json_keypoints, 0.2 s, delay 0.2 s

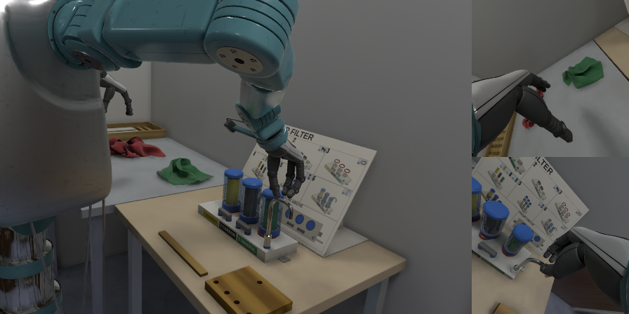R 348 -459 185, 0 0 -100, 93 -36 0, 14, tips 15 32 124, 22 62 126, 4 61 125. L 459 237 246, 0 0 -100, -100 0 0, 96, tips 15 12 123, 21 -106 124, 4 -106 125. Base. Camera -364 -775 480, 81 51 -28, 55 -83 7
{"right": {"points": [347.8, -458.2, 304.9, 332.1, -452.5, 184.8, 364.0, -464.7, 185.0], "thumb": [14.7, 32.2, 124.2], "index": [21.5, 61.5, 126.0], "middle": [4.0, 61.3, 125.3]}, "left": {"points": [459.0, 237.2, 366.4, 401.0, 237.1, 246.4, 517.0, 237.2, 246.4], "thumb": [15.2, 12.0, 123.1], "index": [21.2, -105.7, 124.2], "middle": [4.1, -106.2, 125.3]}, "base": [0.0, 0.0, 0.000]}

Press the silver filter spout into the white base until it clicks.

{"right": {"points": [347.8, -458.1, 304.8, 338.8, -454.9, 184.8, 357.5, -462.0, 184.8], "thumb": [14.8, 39.8, 124.3], "index": [21.6, 51.0, 125.5], "middle": [3.9, 52.3, 125.5]}, "base": [0.0, 0.1, 0.000]}
